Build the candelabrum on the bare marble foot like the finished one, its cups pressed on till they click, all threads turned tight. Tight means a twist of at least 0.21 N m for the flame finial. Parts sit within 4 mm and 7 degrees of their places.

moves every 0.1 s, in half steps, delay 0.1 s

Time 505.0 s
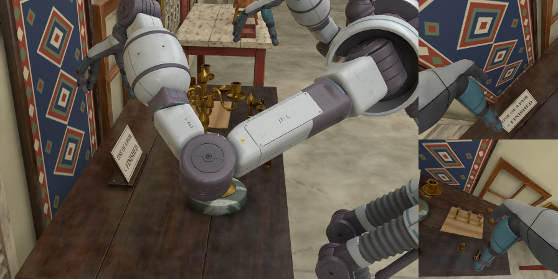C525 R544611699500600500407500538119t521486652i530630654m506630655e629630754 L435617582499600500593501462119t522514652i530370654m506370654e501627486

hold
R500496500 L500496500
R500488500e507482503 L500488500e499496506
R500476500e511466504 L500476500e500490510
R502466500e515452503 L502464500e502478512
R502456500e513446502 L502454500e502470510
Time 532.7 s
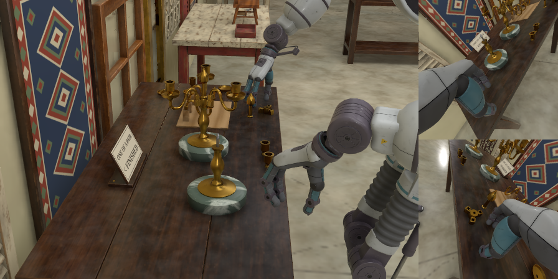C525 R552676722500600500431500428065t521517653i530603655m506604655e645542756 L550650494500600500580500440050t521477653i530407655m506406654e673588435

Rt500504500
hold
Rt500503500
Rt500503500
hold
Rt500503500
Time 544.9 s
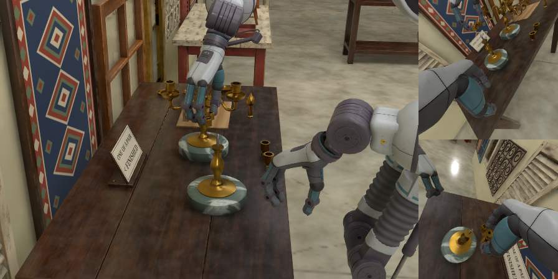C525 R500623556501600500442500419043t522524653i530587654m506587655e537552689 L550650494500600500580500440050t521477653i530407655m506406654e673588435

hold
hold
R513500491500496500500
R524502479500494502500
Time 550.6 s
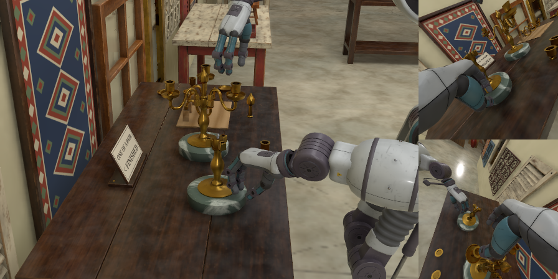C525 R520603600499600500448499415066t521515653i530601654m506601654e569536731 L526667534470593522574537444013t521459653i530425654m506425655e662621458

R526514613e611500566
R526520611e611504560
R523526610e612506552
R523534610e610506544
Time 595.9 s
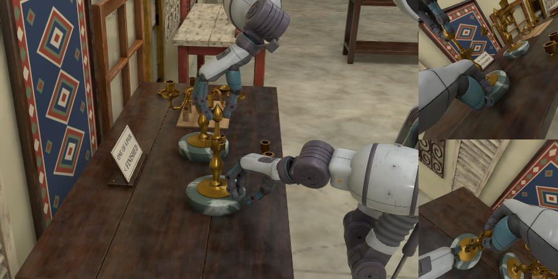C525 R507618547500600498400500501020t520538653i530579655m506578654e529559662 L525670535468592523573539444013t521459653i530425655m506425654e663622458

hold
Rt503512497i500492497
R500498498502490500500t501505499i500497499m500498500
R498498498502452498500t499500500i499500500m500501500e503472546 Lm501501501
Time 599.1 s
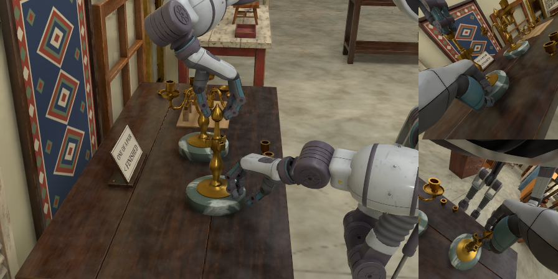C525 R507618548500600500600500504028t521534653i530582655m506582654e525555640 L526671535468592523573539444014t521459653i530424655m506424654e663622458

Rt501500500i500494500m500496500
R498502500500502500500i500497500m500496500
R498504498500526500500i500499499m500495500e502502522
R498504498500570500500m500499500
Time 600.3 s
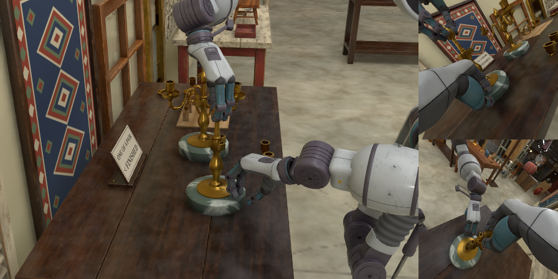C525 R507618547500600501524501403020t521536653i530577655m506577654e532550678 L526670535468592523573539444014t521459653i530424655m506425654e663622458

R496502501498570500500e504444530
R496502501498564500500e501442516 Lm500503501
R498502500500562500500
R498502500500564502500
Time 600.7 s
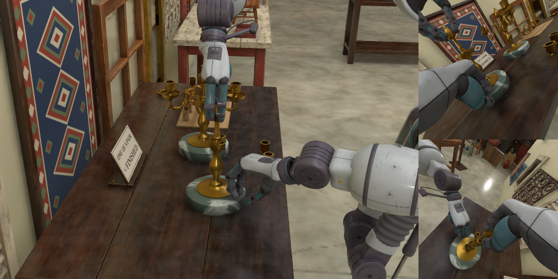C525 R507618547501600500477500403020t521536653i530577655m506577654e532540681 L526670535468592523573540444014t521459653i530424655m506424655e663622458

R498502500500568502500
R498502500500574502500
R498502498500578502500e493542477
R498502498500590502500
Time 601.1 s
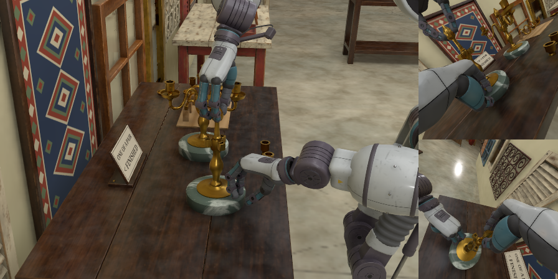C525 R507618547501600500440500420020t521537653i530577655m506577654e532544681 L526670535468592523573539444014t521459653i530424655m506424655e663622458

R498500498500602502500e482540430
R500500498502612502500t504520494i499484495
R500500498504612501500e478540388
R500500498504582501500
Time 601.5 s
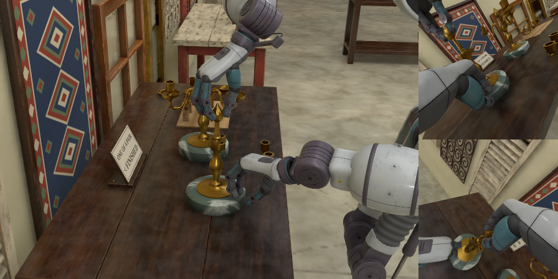C525 R507618547501600498401500484020t521537653i530577655m506577654e529555664 L525670535468592523573539444014t521459653i530424655m506425655e663622458

hold
hold
R502500500502500500500
Lm499503501
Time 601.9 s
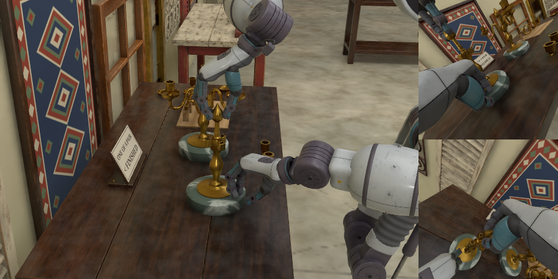C525 R507618547500600499401500510020t522537653i530577655m506577654e528557659 L525670535468592523573539444014t521459653i530424655m506425655e663622458

hold
Rt502512497i499490497m500496499
Rt500502500i500498500m500499500 Lm500502501
R500500500502482500500t500499500i500501500m500501500
R500500500502440498500e507470560
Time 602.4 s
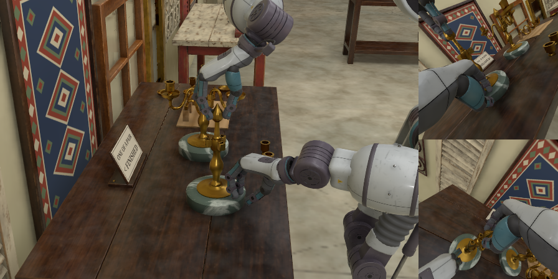C525 R507618547500600499401500511021t522536653i530578655m506578655e528557659 L526670535468592523573539444014t521459653i530424655m505425654e663622458

R500502502502402498500t500499499i500500499m500501499
R497502505500388498500t500499500i500501500e522454604 Lm501502500
R499504504498390498500t500497500i500502500m500503500
R496502503498400498500i500502500e517452566
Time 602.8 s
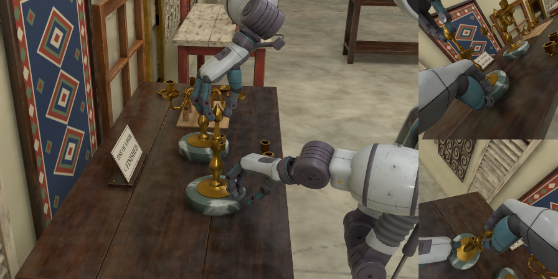C525 R507618547499600501414500449025t522535653i530580655m506580654e531548676 L526671535468592523573539444014t521459653i530424655m506424654e663622458

R498502502497410496500t500499500m500502500
R496500501499418496500t500501500e501432518
R496500501497428496500i500501500e496438503 Li500501500m500503501
R494500499498436498500
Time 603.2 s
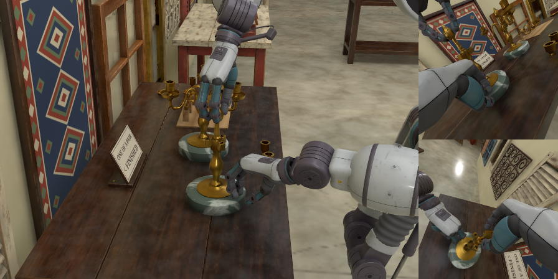C525 R508618547499600501452501412028t522533653i531582655m506582654e532540681 L526671535468592523573539444014t521459653i530424655m506424654e663622458

R496504501499440496500i499501499
R494500501500440498500e498534492
R496500499500436498500e502586491 Lm500503501
R498502498499432496500e505618483
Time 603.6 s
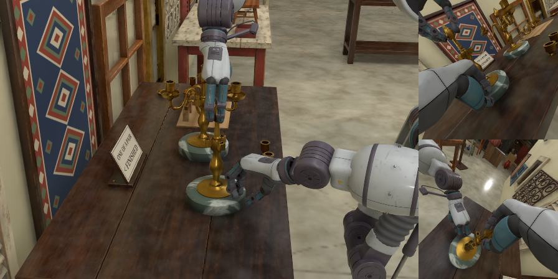C525 R507618547499600501493501400028t522534653i530583655m506582654e531537680 L526671535468592523573539444014t521459653i530424655m506424654e663622458

R498502498499428496500i500499500
R496500499500418498500
R496500499502406500500
R498502498502396498500
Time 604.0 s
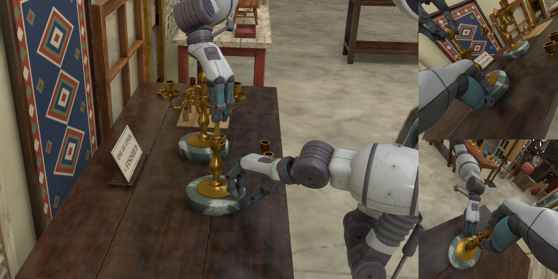C525 R507618548499600499542500409028t522534653i530583654m506582654e531554674 L525671535468592523573539444014t521459653i530425655m506425654e663622458

R498502498502388498500e473500383
R498502498504382497500
R498500498504380499500e479474372 Lm501503502
R497500496504404499500
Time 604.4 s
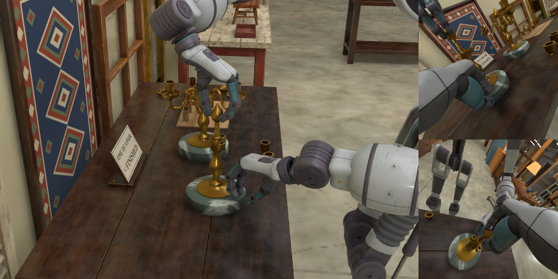C525 R507618548500600498592500462027t522534653i530582654m506582654e527556653 L525671535468592523573539444014t521459653i530425655m506425654e663622458

R497500496504448499500
hold
hold
R496500503 Lm500503500
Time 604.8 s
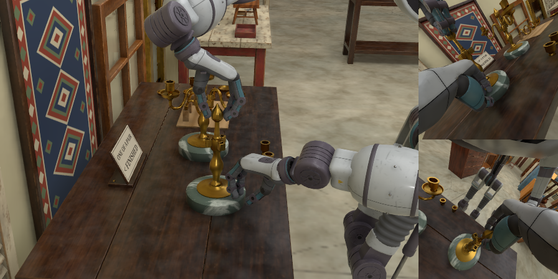C525 R507618547501600499600499504028t522534653i530582654m506582654e525554640 L526670535468592523573540444014t521459653i530425655m506424655e663622458

hold
Lm499502500
hold
hold
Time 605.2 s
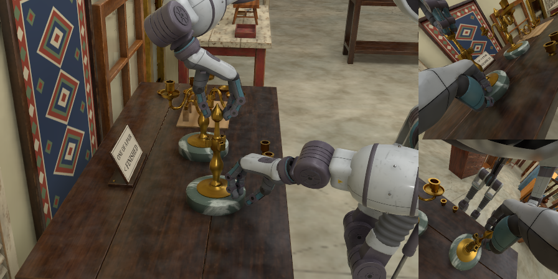C525 R507618548500600500600500504028t522534653i530582654m506582654e525554640 L526670535468592523573540444014t521459653i530425655m506425655e663622458

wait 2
Rt500501500i500499500m500499500
R498502500500502500500t500504500i500496500m500496500
Lm501503501
R498502500500510500500t500499500i500496500m500496500
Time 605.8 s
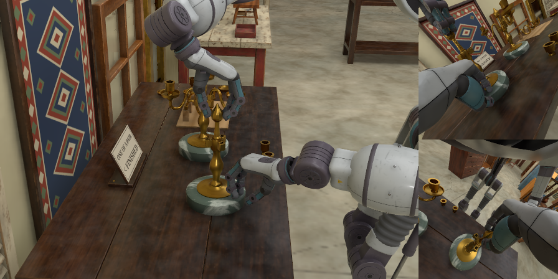C525 R507618548500600500600500503024t522535653i530580654m506580654e525554640 L526670535468592523573539444014t521459653i530425655m505425654e663622458

R500502498500548500500i500496500m500501500e502506544
R500502498500588500500t500504499i500498499m500499499
R496502501500614500500t501514497i500494498m500497499e517516617
R496502501498618500500t502521495i500489496m500494498
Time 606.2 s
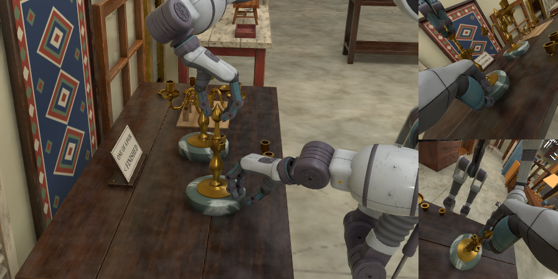C525 R507618548500600501594500465023t521535653i530578654m506579654e526555648 L526670535468592523573540444014t521459653i530425655m506424655e663622458

R496500499498614500500t502521494i500487496m500493498e525498619
R498500498496608501500i499486495m501492497
R497500496496596503500e521464590
R498500498496584503500e515444566
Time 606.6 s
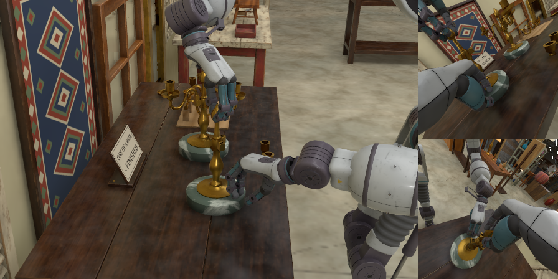C525 R507618548500600501543501410019t521538653i531578654m506578654e530555670 L526670535468592523573540444014t521459653i530425655m506425655e663622458

R496500499496574501500i499486496
R496500499496570501500e507444535
R496500499498568500500e507476527
R496500499500566502500e508506521 Lm500503500
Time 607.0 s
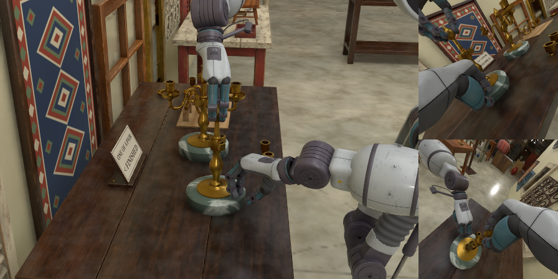C525 R507618547500600500494500400019t522538653i531578654m506578654e532545680 L526670535468592523573540444014t521459653i530425655m506424655e663622458

R496500499500566502500
R496500499500570502500
R496500499500576502500
R496500499498580502500
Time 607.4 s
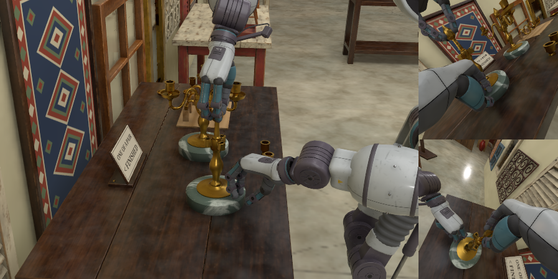C525 R507618547501600501449501414019t522538653i531578654m506578654e533547682 L526671535468592523573539444014t521459653i530425655m506424654e663622458

R496500499500588502500e493540463
R496500499500598502500
R496498499502608502500e479536412
R498498498502614502500
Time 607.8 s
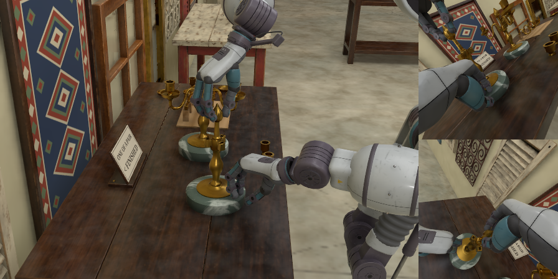C525 R507618547501600499405501469019t522538653i531578655m506578654e531558671 L526671535468592523573539444014t521459653i530425655m506424654e663622458

R498498498502592502500e481530404
R500498500502550502500 Lm500504501
hold
Rt502513497i499490497m500495498 Li500499500
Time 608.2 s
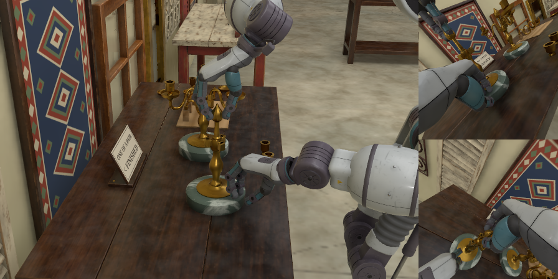C525 R507619547500600499401500511019t522538653i531578655m506578654e529563660 L525670535468592523573539444014t521459653i530425655m506424655e663622458

R500498500502500500500t502514496i499489496m500494498 Lm500504500
R500498500t502517495i499487495 Li499500500
Rt502519494i499486495m501493497 Li500501500
Rt501514496i499490497m501495498
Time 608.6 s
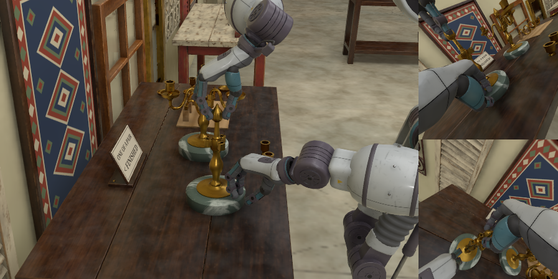C525 R507619547500600500401500511019t522538653i531578654m506578654e529563659 L525670535468592523573539444014t521459653i530425655m506424654e663622458

R500498500502498500500t500505499i499497499m500498499
R500498500502488500500t500499500i500501500m499500500
R500498500500452500500m500501500
R498500502500410498500t500499500i500501500m500501500e514460591
R499502504500388498500t500499500m500501500 Lm500505500
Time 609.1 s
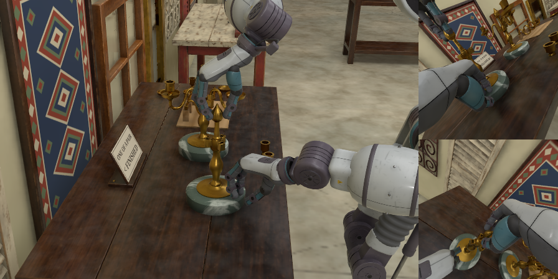C525 R507618547500600501402500482023t523536653i531579654m505579654e530559667 L526671535468592523573540444014t521459653i530425655m506424655e663622458

R499502504500388498500t499498500i500502500m500502500e521452596
R498504502497398496500i500502500 Li500499500
R498502500497406496500
R498502500497414496500e504438530
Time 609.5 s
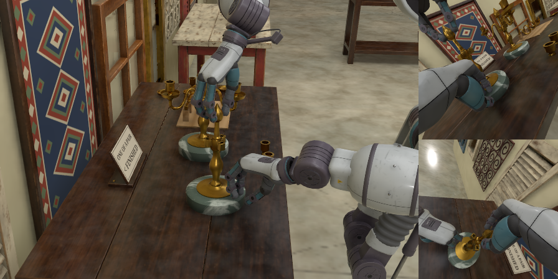C525 R507618547499600502437501423027t522534653i531582655m505581654e533550681 L526670535468592523573540444014t521459653i530425655m506424654e663622458

R498500500497422496500m500501500e496432511
R494498501497430496500
R496502499497434496500
R496500499498434498500
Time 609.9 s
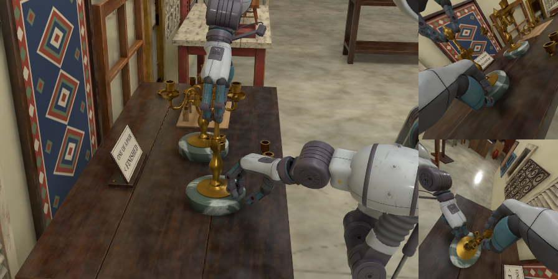C525 R507618548499600501481501402028t522534653i531582655m505582654e532541681 L526670535468592523573540444014t521459653i530424655m506424655e663622458

R497500496498432498500e499556484
R497500496497430496500e499578474
R498502498499428496500
R496500499500420498500i499500500
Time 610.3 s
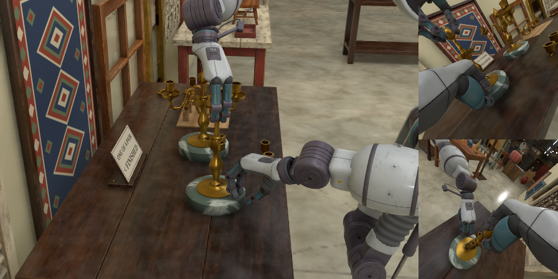C525 R507618548500600500529500404028t522534653i531582655m505582654e531552677 L526670535468592523573539444014t521459653i530424655m506424655e663622458

R495500497500408500500
R497502496502396498500e476516399
R497502496502386498500
R495500497502382500500e475484372
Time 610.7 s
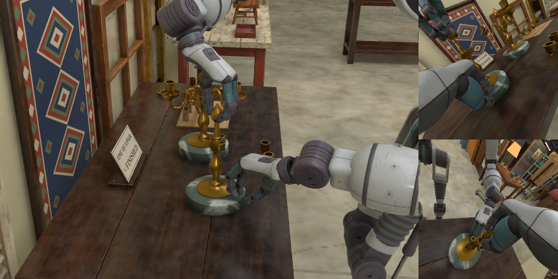C525 R507618548500600499577500436028t522534653i530582655m505582654e529557665 L525670535468592523573539444014t521459653i530424655m506425654e663622458

R498502498502380500500 Lm501505500
R498498498504404499500e487474399
R498502498504448499500
R496500499
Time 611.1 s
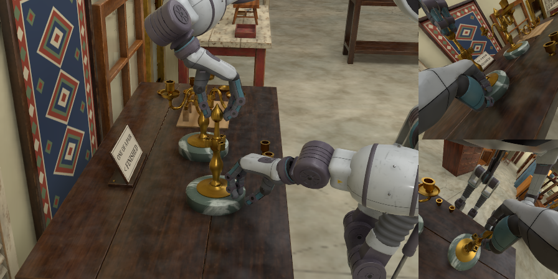C525 R507618548501600499600500504028t522533653i530582655m505582654e525554641 L525670535468592523573540444014t521459653i530424655m506424655e663622458

hold
hold
R498502498t500502500i500498500m500498500
R498502498502502500500t500505500i500495500m500495500 Lm500505500
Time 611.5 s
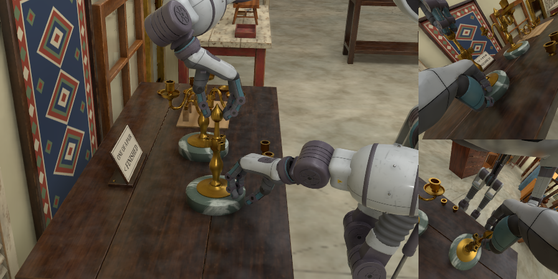C525 R507618548500600500600500504028t522534653i530582655m505582654e525553641 L525670535468592523573539444014t521459653i530424655m506425655e663622458

R498502498i500495500
R498502498500510500500t499500500i500495500m500495500
R500502498500548500500t500504499i500498499m501499499e505510546
R500504498500590500500t501512497i500493498m501497499 Lm500505499
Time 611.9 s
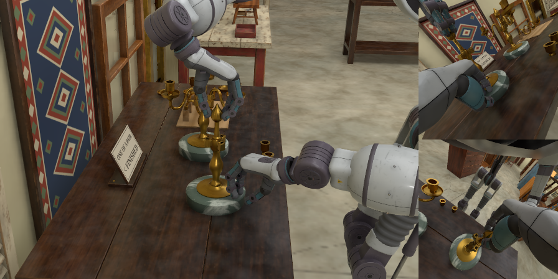C525 R507618548500600500600500499023t522535654i530578655m505578655e525553641 L525670535468592523573540444014t521459653i530424655m506424655e663622458

R498504500498614500500t502521494i499488496m501495498e517516617
R498502500498618500500t503522494i499487496m500494498
R498502498498614500500t503522494i499486496e525496619
R498502498496608501500 Lm500505500
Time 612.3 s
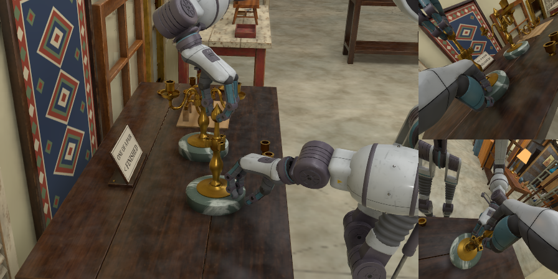C525 R507618548500600502572501431019t521537653i530578655m506577654e527556660 L525671535468592523573539444014t521459653i530424655m506425654e663622458

R498502498496596501500m500494498e521472590
R498502498496584501500e513450567
R498502498498574500500
R498502498498570502500e506438533
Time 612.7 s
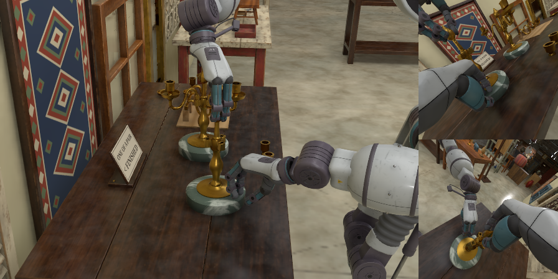C525 R507618548501600501517501402019t521538653i530578655m505577654e531550677 L526671535468592523573539444014t521459653i530424655m505424654e663622458

R498502498498568502500e509472527
R498502498498566502500e510502520
R498504498500566500500
R498502498500570500500
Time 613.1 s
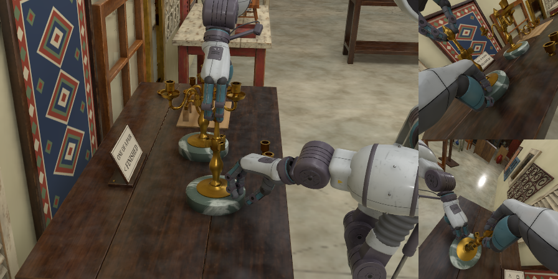C525 R507618547500600500472500404019t521538653i530578655m505577654e533544682 L526671535468592523573540444014t521459653i530424655m505424654e663622458

R498502498500574502500
R498502498500576502500
R498502498500584502500t504520494
R497500496502596502500e484542438 Lm501506500
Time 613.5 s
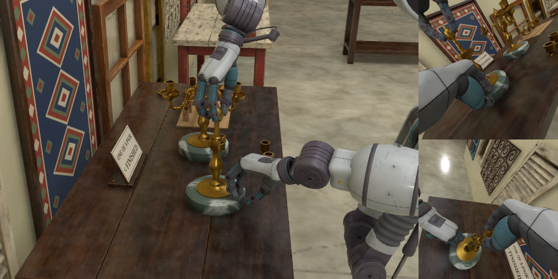C525 R507618547501600499424500436019t521538653i530578655m505577654e533552679 L526670535468592523573539444014t521459653i530424655m505424654e663622458

R497500496502608502500
R497500496502614502500e475538391
R500500498504598501500
R500500498504556501500
